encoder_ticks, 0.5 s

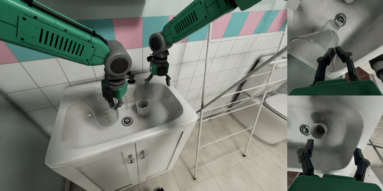R joints 131 11 26 89 -35 -51 33, 562 -208 187, 0 0 -100, 0 -100 0, 104. L joints 126 -3 54 95 -62 -64 41, 468 12 198, 14 17 -97, -60 -77 -22, 6. Torso joints 233. Base. Head -15 41. Camera 126 -23 542, 72 -19 -67, -25 -97 0
3533,2170,2341,3062,1655,1464,2422,104,3483,2018,2657,3133,1344,1320,2517,6,233,0,0,2048,1881,2519

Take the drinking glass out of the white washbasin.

3503,2132,2346,3051,1660,1490,2447,104,3591,2132,2700,3188,1401,1229,2447,0,233,0,0,2048,1881,2519
